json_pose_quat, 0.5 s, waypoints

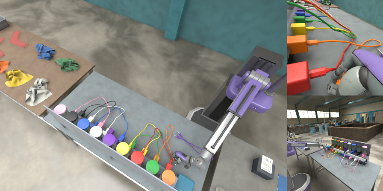R 830 -256 16, 45 -29 -84, -57 -82 -3, 0, tips 15 39 122, 16 62 122, 6 37 86, -9 31 79, -18 33 70. Base. Camera 1222 -362 1309, -50 -26 -83, -54 84 6
{"arm": {"position": [0.830, -0.256, 0.016], "rotation": [0.071, 0.915, -0.289, 0.271], "gripper": 0.000, "thumb": [0.015, 0.039, 0.122], "index": [0.016, 0.062, 0.122], "middle": [0.006, 0.037, 0.086], "ring": [-0.009, 0.031, 0.079], "little": [-0.018, 0.033, 0.070]}, "base": [0.000, 0.000, 0.000]}

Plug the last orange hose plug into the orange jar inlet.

{"arm": {"position": [0.802, -0.230, 0.014], "rotation": [0.030, 0.951, -0.157, 0.264], "index": [0.016, 0.064, 0.122], "ring": [-0.009, 0.031, 0.078], "little": [-0.018, 0.032, 0.070]}}
